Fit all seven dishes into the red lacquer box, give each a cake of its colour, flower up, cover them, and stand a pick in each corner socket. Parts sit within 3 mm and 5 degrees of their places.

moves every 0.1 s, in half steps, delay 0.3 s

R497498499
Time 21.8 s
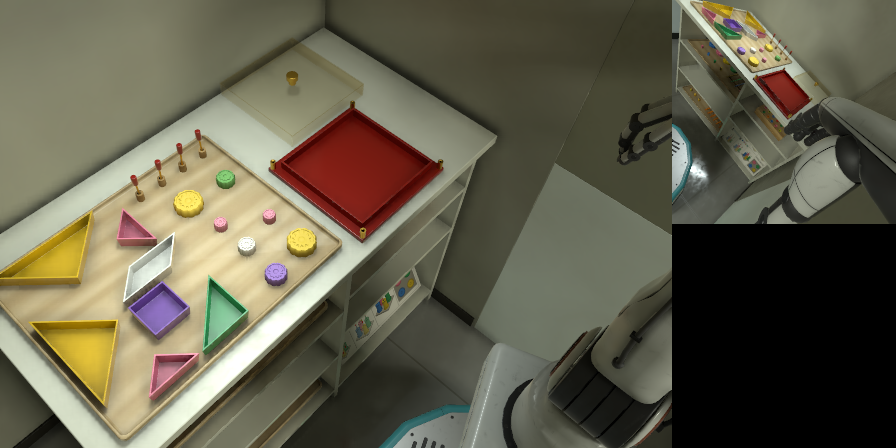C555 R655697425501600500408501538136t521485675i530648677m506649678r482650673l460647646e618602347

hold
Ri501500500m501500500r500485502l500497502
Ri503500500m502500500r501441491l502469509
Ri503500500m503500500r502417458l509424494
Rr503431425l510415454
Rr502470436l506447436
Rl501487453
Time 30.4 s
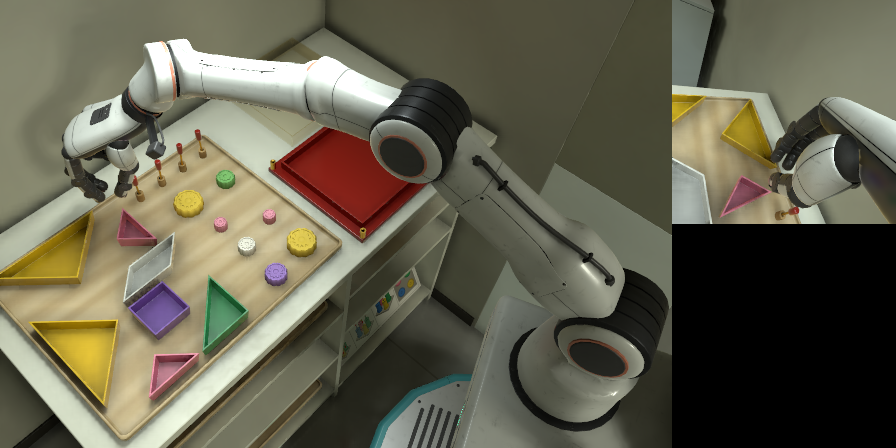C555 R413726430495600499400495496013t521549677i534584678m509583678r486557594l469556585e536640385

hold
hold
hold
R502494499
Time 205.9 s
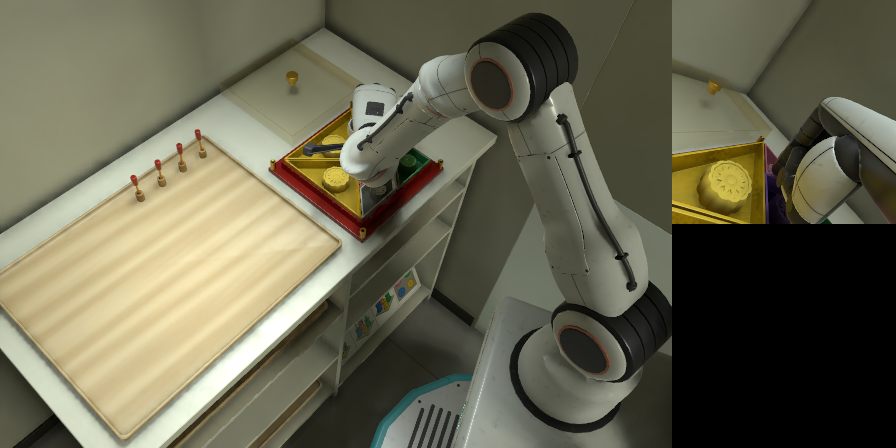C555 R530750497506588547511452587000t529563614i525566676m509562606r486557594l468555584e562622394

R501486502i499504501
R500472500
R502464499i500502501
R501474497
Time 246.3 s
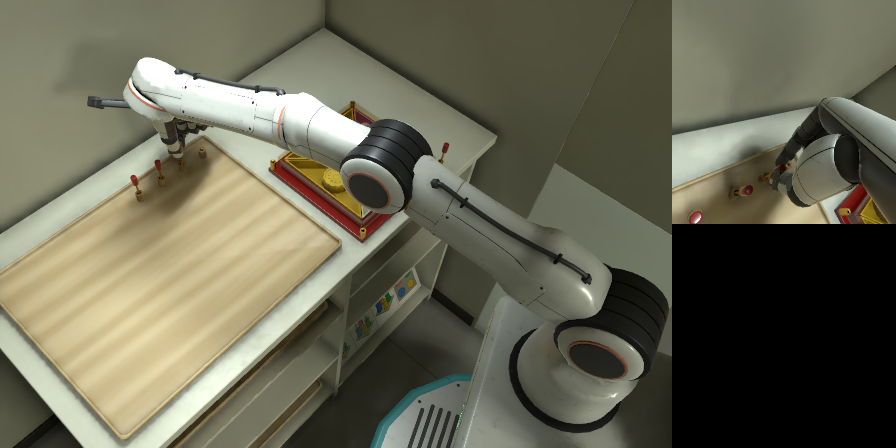C555 R434742473496600496506504600000t521551676i523580678m509562592r486558582l469558574e528660389

R566466532
R585480541m500501499r500502499
R597490549
R596494548501500497500
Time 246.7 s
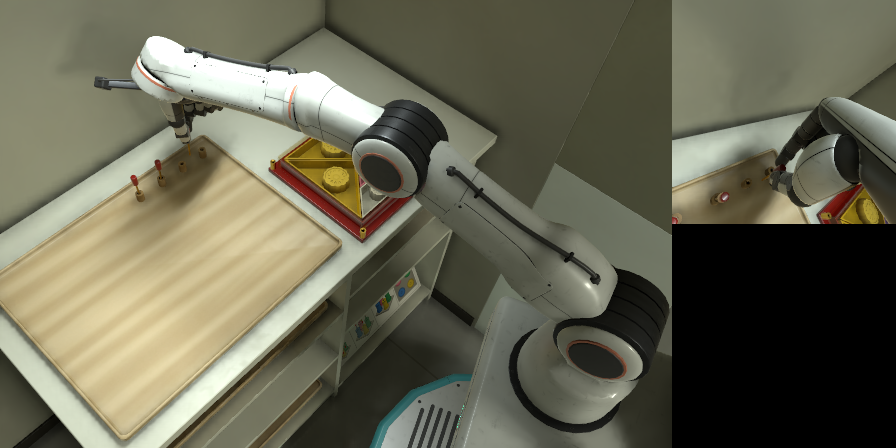C555 R442733477496600497505503600000t521551676i523580678m509563589r486560580l469559573e534648390

R595498546
R594498547502500499500
R595498549503500498500
R594496547
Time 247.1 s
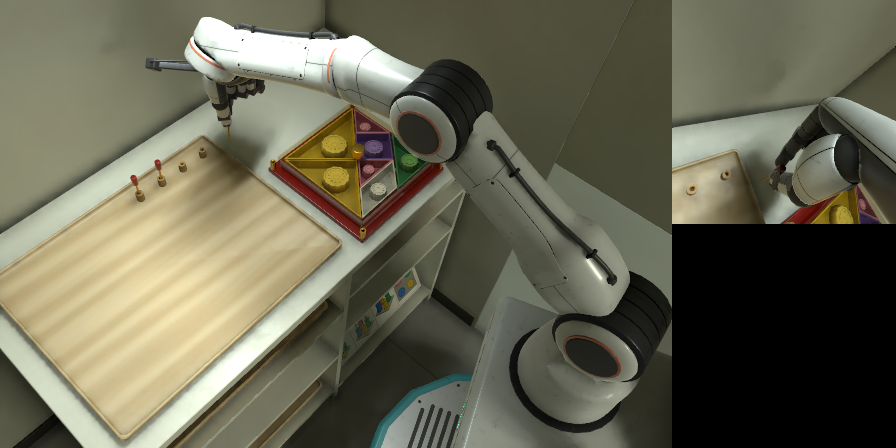C555 R463732488497600497505503600000t521552676i523580678m509564589r486561580l469559572e545636393

R594498547
R596498548502500499500
R594498547
R592496545503500498500t502510498
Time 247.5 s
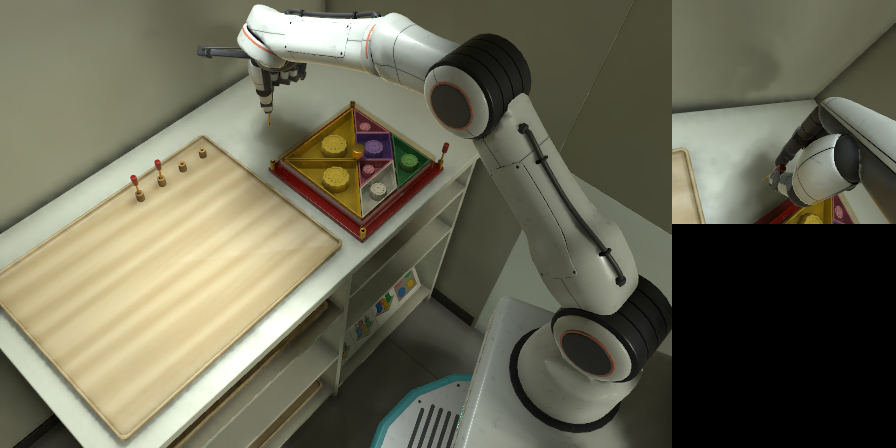C555 R481732498498600499505501600000t521552676i523580678m509564589r486561580l469559572e552630395

R592498545
R592498545
R592502545501500497500
R586504543
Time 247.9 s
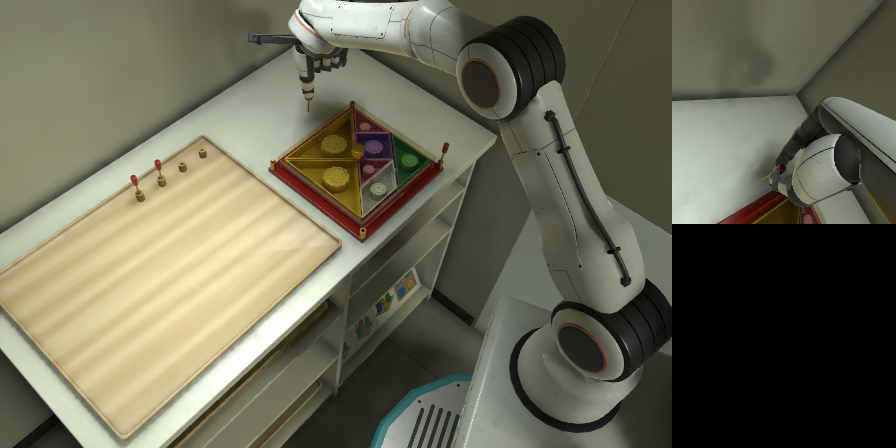C555 R504732510499600500504500600000t522552677i523580678m509564589r486561580l469559572e563625400

R566508532502500499500
R546512521
R523508508
hold
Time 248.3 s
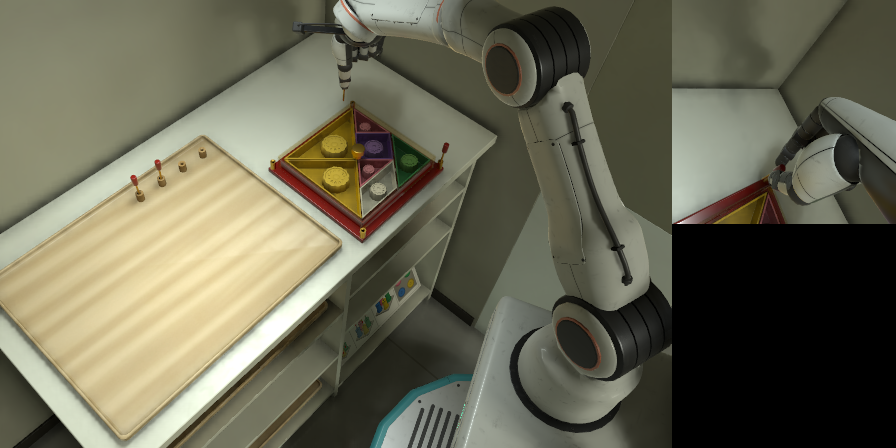C555 R522734519500600500504500600000t522552677i523580678m509564589r486561580l469559572e570625404

hold
R499496496502500499500
hold
hold
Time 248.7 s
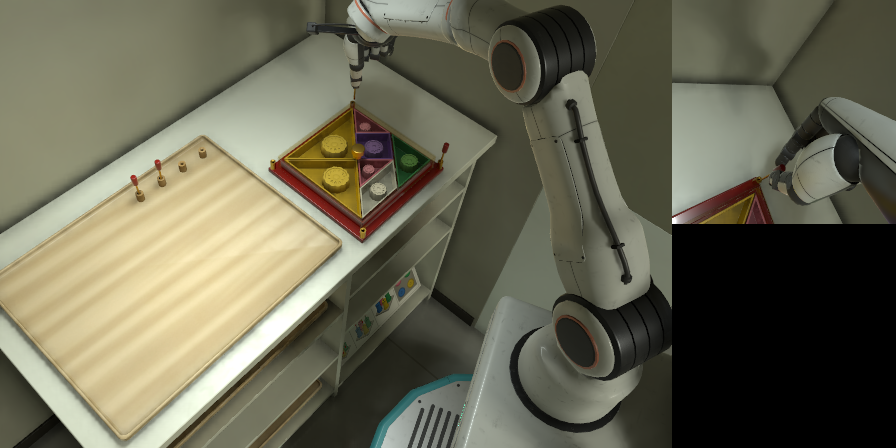C555 R524735521500600500504500600000t522552677i523580678m509564589r486561580l469559572e571626405

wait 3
R501496497
hold
hold
R501504497499500503500
R501510497501500504500
R501512497
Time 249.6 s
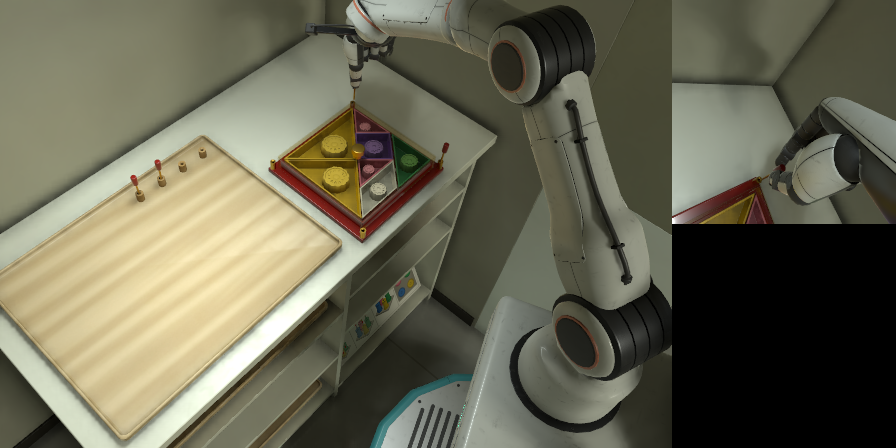C555 R524735521500600501504499600000t522552677i523580678m509564589r486561580l469559572e571625404

R501512497501500502500
R501514497
R502516499
R502516499
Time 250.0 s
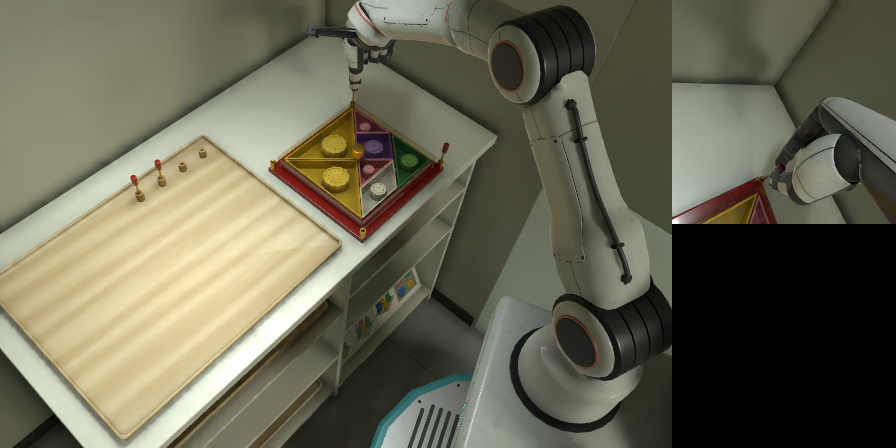C555 R524737521498600501504499600000t522552677i523580678m509564589r486561580l469559572e571626405

R502514499
hold
R502500496
hold
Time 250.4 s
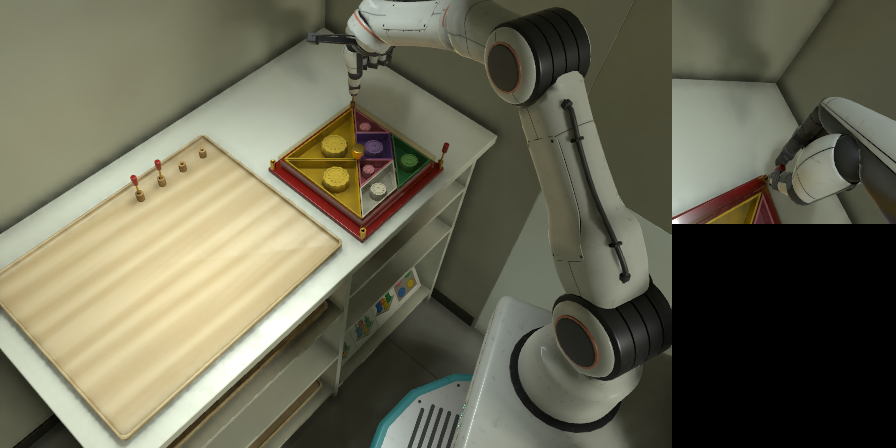C555 R524742521498600501504499600000t522552677i523580678m509564589r486561580l469559572e570628406

hold
hold
hold
Rt501505499i501495499
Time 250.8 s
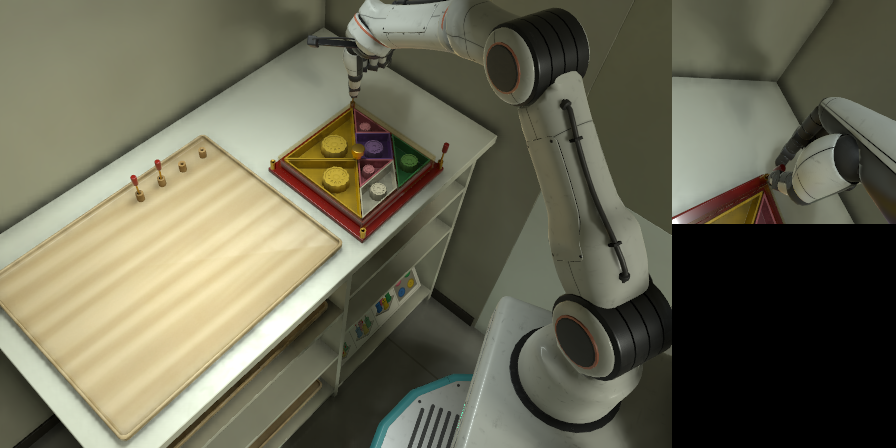C555 R524742521498600501504499600000t522551677i523580679m509564589r486561580l469559572e571628406

Rt500501500i500499500
Rt500499500i500501500
Rt500498500i500501500
Rt500498500i500502500
Rt500497500i499503500
Rt500496499i499506499m500498506r500497504l501498503
Rm500499506r500498504l501496505
Rm500498511r500497509l500499506
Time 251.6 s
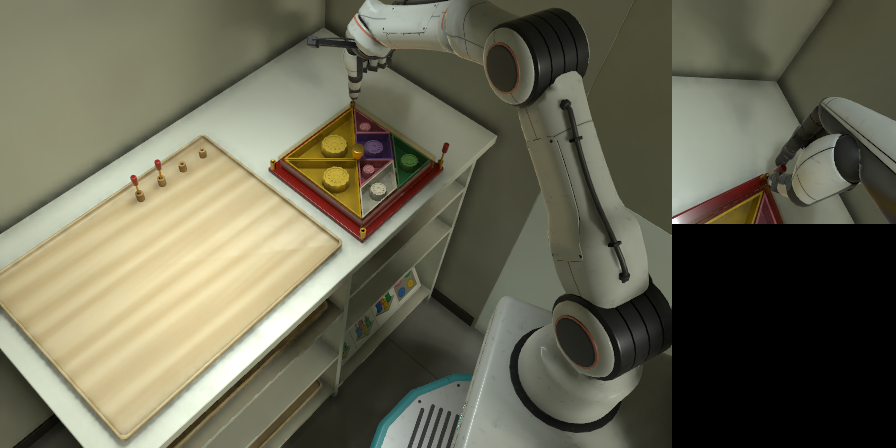C555 R524742521498600501504499600003t522549677i523582679m509564589r486561580l469559572e570628406

Rm500500506r500499506l500499504
R501484497m499501505
R501460497m499500503r500500503l501500502
R485446489m500500503r500500503l501500502
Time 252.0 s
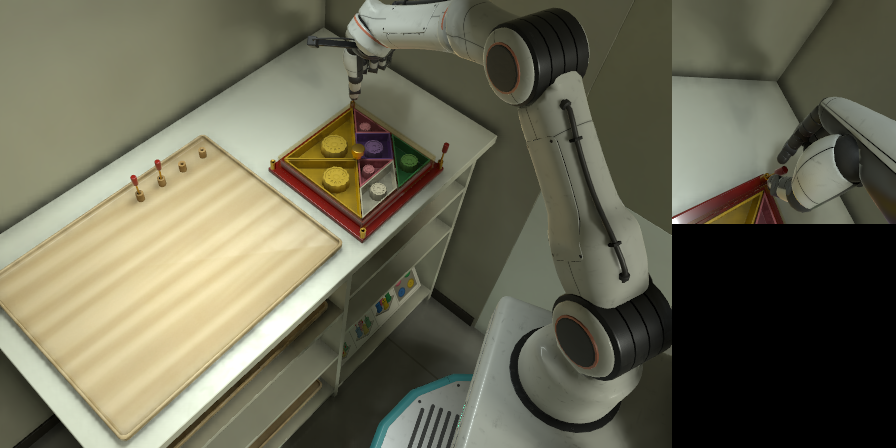C555 R524742521498600501504499600008t521545676i522588678m509562598r486558587l469557578e570628406

R456446472m500500503r500500503l501500502
R430460456500498500500m500500503r500500503l500500502
R417474448l500500503
R412492444r500499502
